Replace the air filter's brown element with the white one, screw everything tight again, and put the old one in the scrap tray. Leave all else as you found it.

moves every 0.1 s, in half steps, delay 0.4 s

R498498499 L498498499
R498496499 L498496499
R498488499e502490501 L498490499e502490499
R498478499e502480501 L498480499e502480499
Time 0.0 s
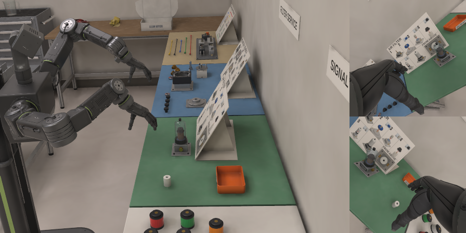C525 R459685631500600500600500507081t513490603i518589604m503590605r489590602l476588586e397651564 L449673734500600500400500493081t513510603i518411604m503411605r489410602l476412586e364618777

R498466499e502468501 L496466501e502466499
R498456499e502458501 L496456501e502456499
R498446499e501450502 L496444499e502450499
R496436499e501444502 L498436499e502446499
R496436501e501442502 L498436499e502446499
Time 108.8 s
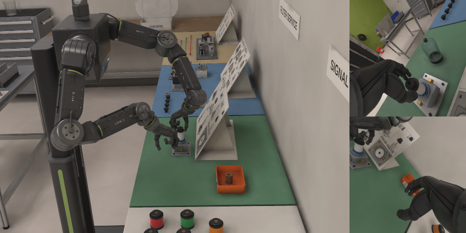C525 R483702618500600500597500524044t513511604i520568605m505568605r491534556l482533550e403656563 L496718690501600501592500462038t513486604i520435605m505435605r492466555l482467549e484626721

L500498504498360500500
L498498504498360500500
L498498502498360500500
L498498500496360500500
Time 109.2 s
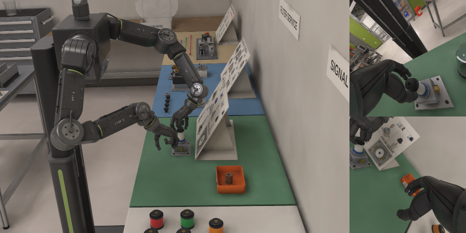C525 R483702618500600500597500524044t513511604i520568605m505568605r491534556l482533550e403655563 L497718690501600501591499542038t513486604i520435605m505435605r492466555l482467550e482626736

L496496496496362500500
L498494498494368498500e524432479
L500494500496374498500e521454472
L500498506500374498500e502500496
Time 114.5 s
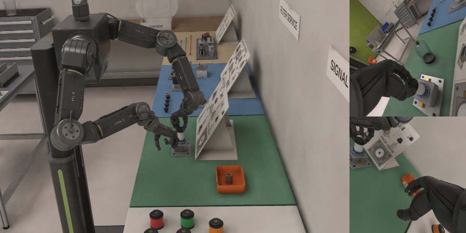C525 R482702618500600500597500524044t513511604i520568605m505568605r491534556l482533550e403656563 L497718690500600500569500428019t513477604i519445605m505445605r491464547l482465542e484623717

L496500502500642500500t500481494i500507498m500507497e508472522
L496500502500642502500t500482494i500506498e505494558
L496500502500642502500t500483495e500512596
L496500502500624500500t500484495m500506498e492522610
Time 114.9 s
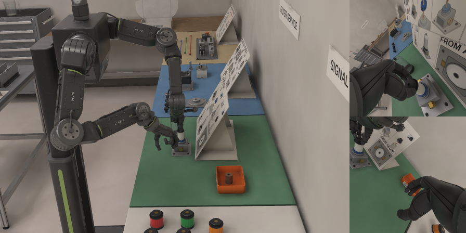C525 R482702618500600500597500524044t513511604i520568605m505568605r491534556l482533550e403655563 L497718690500600500493500400020t513477604i519446605m505445605r491464547l482465542e485620716

L496500502498582498500t501483495m500507498
Lt501482494
hold
L498500502
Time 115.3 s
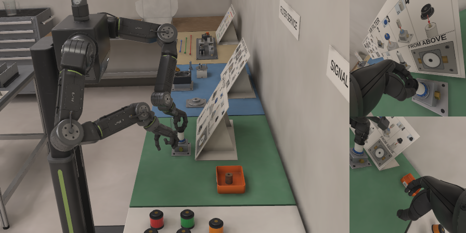C525 R482702618500600500597500524044t513511604i520568605m505568605r491534556l482533550e403656563 L497718690499600500421500439020t512477604i520446605m505445604r491464547l482465542e486617723

Lt501482494i498508498m500508497
Lt501484495i499507498m500507497
L498500502500498500500t500493498i499503499m500503499
L498500502500496500500t500501500i500499500m500499500e496510510
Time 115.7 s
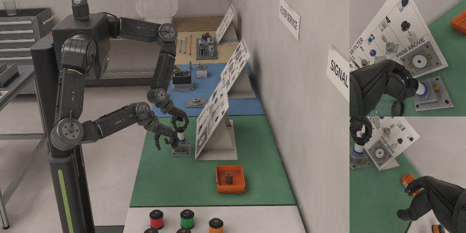C525 R482702618500600500597500524044t513511604i520568605m505568605r491534556l482533550e403655563 L497718690500600500404500471020t512477604i520445605m505444605r491464547l482465542e485619733

L498500502500488500500t500501500m500499500e494518510
L498500502500478500500t500502500i500498500m500498500
L498500502500446500500t500502500i500498500m500498500
L498500502500408500500t500504500i500495500m500495500e503508448
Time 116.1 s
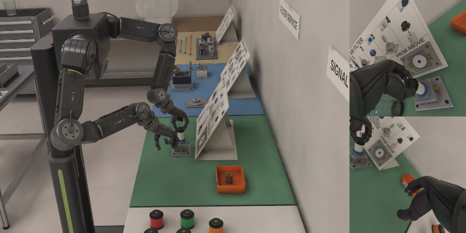C525 R482702618500600500597500524044t513511604i520568605m505568605r491534556l482533550e403655563 L497718690500600500405500470021t512478604i520445605m505444605r491464547l482465542e485619733

L498500502500378500500t501506500i500493500m500492500r500502502l500501501e506494416
L498498500500366500500r500501505l500502504e508482406
L498496498500362500500m500497500r500501504l500501503e502486420
L498496500500360500500r500500506l501501505e499494440
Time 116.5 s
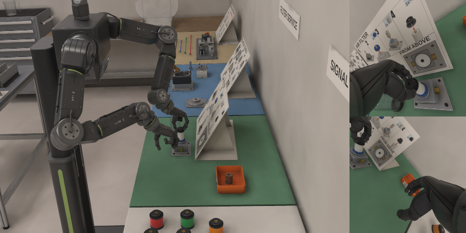C525 R482702618500600500597500524044t513511604i520568605m505568605r491534556l482533550e403655563 L497718690500600500412500452025t512480604i520442605m505442604r491464547l482465542e484623734

L498496500500360500500e495502460
L498498502500360500500r500500504l501501503e496510476
L500498500500362500500e496518490
L500498500500362502500l500500501
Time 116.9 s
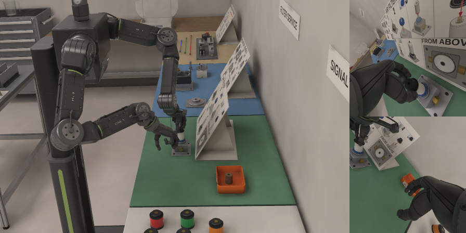C525 R483702618500600500597500524044t513511604i520568605m505568605r491534556l482533550e403656563 L497719690500600500471500404037t513485604i520436605m505435605r491466551l481466546e485621721

L500498500500360502500l500500501
L498498502498360500500e497522552
L498500504498360500500
L498498504498360500500
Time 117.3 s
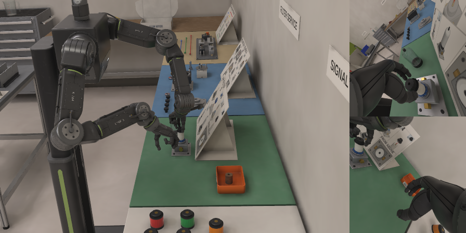C525 R482702618500600500597500524044t513511604i520568605m505568605r491534556l482533550e403656563 L496718690501600500550500414038t513486604i520436605m505435605r491466555l482467549e484622716

L500500504500360500500
L500498504500360500500
L500498504498360500500
L500498504498360500500
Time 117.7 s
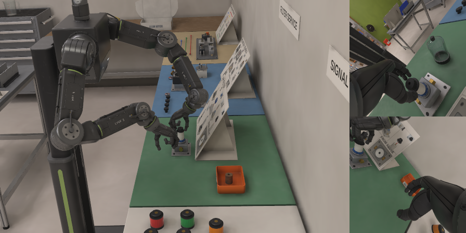C525 R483702618500600500597500524044t513511604i520568605m505568605r491534556l482533550e403655563 L496718690500600500597500478038t513486604i520436605m505435605r491466555l482467550e483626723

L500498504498360500500
L498498502498360500500
L498496500498360498500
L496496498496362498500
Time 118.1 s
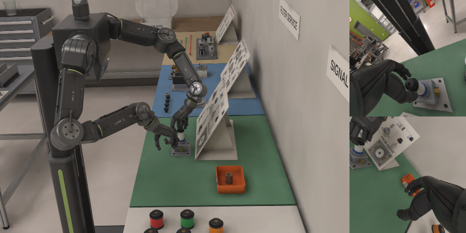C525 R483702618500600500597500524044t513511604i520568605m505568605r491534556l482533550e403655563 L496718690500600501583499556038t513486604i520436605m505435605r491466555l482467550e482626740

L498494496494368498500e524432481
L498496500496376498500e521452474
L500498504500380498500e508488488
L498500510502374500500e486534516
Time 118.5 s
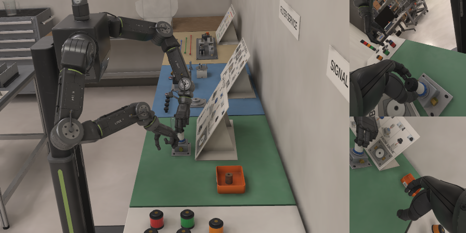C525 R482702619500600500597500524044t513511604i520568605m505568605r491534556l482533550e403655563 L497719690500600502516499599038t513486604i520436605m505435605r491466555l482467550e478622755

L496500510502368500500e465580535
L494502510502364502500e449616535
L494502510504362502500e454618507
L496502508504362502500e469604471
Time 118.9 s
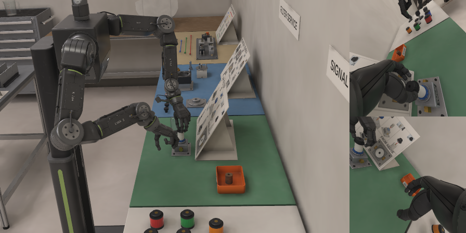C525 R483702618500600500597500524044t513511604i520568605m505568605r491534556l482533550e403655563 L497718689500600498445502583038t513486604i520436605m505435605r491466555l482467550e480614753

L492502500502366502500e520538414
L494500498502380500500e565464363
L498498500504392498500e579418338
L504494506506394496500e559420349
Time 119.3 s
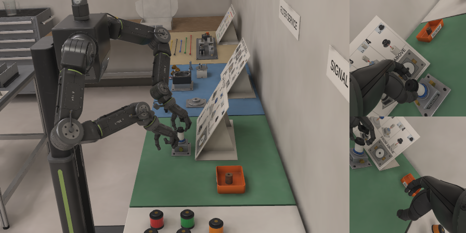C525 R482702619500600500597500524044t513511604i520568605m505568605r491534556l482533550e403655563 L497718690499600499402500519038t513486604i520436605m505435605r491466555l482467550e474629758

L504492506506382498500m500500501e533440365
L500492504504388498500t500495500i500504500m500504500e516462396
L498494502502420500500t500490500i500510500m500510500e505484438
L498496502502458500500t500496500i500501500m500502499
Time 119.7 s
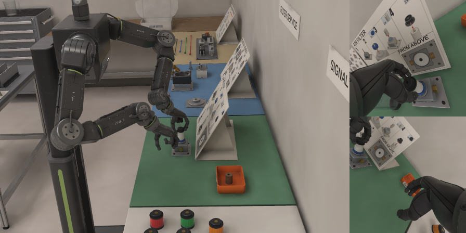C525 R483702618500600500597500524044t513511604i520568605m505568605r491534556l482533550e403656563 L496719690499600498413498451038t513486604i520436605m505435605r491466555l482467550e481629740

Lt501487497i499505499m500505498r500500498l500500499
Lt500499500i500502500m500499500r500501500l501500500
L500498502500498500500t500503501m500498501
Lt500498500i500499500m500500501r500500501l500500501
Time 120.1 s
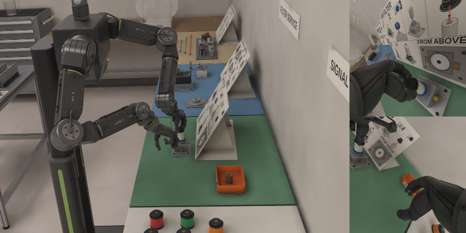C525 R482702618500600500597500524044t513511604i520568605m505568605r491534556l482533550e403656563 L496718690500600499454499411026t513480604i520442605m505441605r491466555l482467550e485621722

Lt501485496i499505498m500506498r500499499l500499499
L498500502500506500500t502479494i499509498m500511497r500500497l500500498
L498500502500542500500t501486496i499506499m500506498
L498500504500588500500t501484496i499507499m500505499r500500498l501500498e505486530
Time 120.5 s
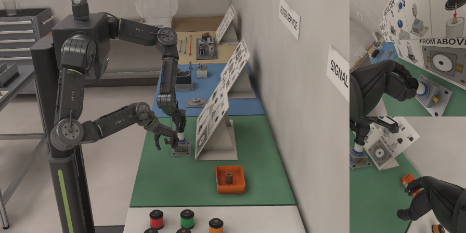C525 R482702618500600500597500524044t513511604i520568605m505568605r491534556l482533550e403655563 L497718690500600500457500410026t513480604i520443605m505440605r491467555l483468550e485622721

L498500504500622500500t501481494i499509498m500507498r500500498l501499498e500498572
L498500504500638500500t502478492i499510497m500508497r500500498e492508602
L498500504498642500500t502475490i499512496m500509496r500500498l500500498e483510622
L498500504498642500500t502473489m500510496r500500498l500500498e471512633
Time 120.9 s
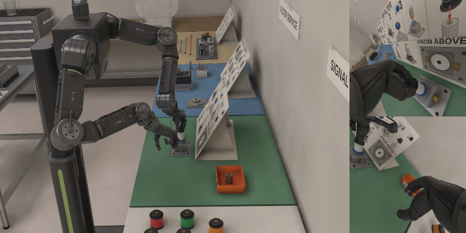C525 R482702618500600500597500524044t513511604i520568605m505568605r491534556l482533550e403655563 L497718690500600500447500415021t513477604i520444605m505443604r491467553l482467548e485621721

L498500502498642498500t503471488i498514496m500511496r500500498e459512637
L500500502498642498500t503472489r500499498l500500498e457502623
L500500502498644498500t503474489i498513496m500510496r500499498l500499498
L500500502498644498500t502476491i498511497m500509497
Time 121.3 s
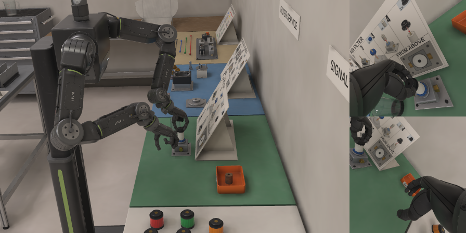C525 R482702618500600500597500524044t513511604i520568605m505568605r491534556l482533550e403656563 L496718690499600500402499479020t513476604i520444605m505444604r492466551l482467546e484621735

L500500500500644498500t502478492i498510497m500507498r500499499
L500500500500642500500t502480493i498509497m500506498r500499499l500499500
L500500500500642500500t501482494i499508498
L500500500500642500500t501483495i499507498m500505499r500499499e513506466
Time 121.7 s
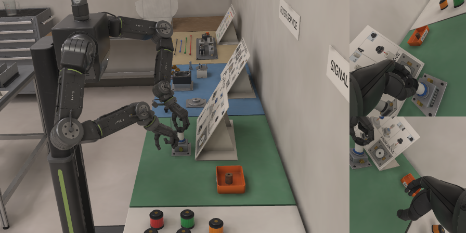C525 R482702619500600500597500524044t513511604i520568605m505568605r491534556l482533550e403655563 L496718690500600500419500558019t513477604i520445605m505445604r492466548l482466543e478621755

L500500500500644500500e511532458
L498500500502642500500m500504499e507552452
L498500502502642500500
L498500500502642500500t499481494m500504498e512548414
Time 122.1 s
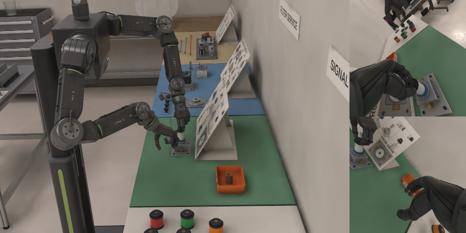C525 R483702619500600500597500524044t513511604i520568605m505568605r491534556l482533550e403655563 L496718690500600499489501599020t513477604i520445605m505445604r492465547l482465543e479615755

L498500500502642500500
L498500500502642500500t500481494i499509498m500507498
L498500500502642500500t500480493m500507497
L498500498502642500500t501479493i499509497m500508497
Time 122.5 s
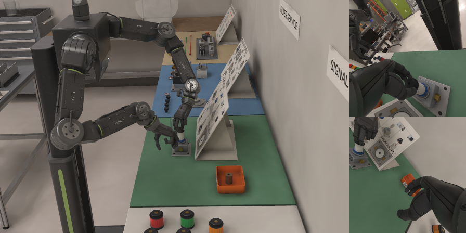C525 R483702619500600500597500524044t513511604i520568605m505568605r491534556l482533550e403655563 L497718690500600499566500575020t514477604i520445605m505444605r492464547l482465543e481621748

L496500500502642500500t501480493
L496500500500642498500t501481494i499508498m500507498
L496500500500644500500
L498500502502644500500e501484460
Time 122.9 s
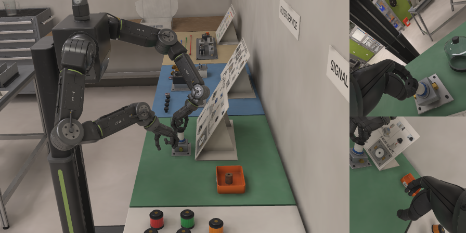C525 R483702618500600500597500524044t513511604i520568605m505568605r491534556l482533550e403655563 L497718691500600499600500501020t513477604i520445605m505444605r492464547l482465543e483626731

L498500502502642500500e502488478
L498500502500642498500t501482494i498507498m500506498e504486496
L498500502500642498500t501483495m500505498e506480502
L498500502500644500500t501484495i499506498
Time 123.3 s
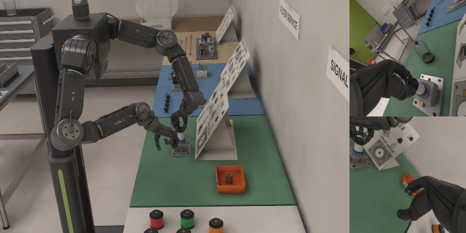C525 R483702618500600500597500524044t513511604i520568605m505568605r491534556l482533550e403655563 L497718690500600499568499426020t513477604i520445605m505444605r492464547l482465543e484624718

L498500502500642500500e508468512
L496502502500642500500e505488544
L496502502500642500500t501482494e500510584
L498500502500638500500t501481494i499507498e494520610
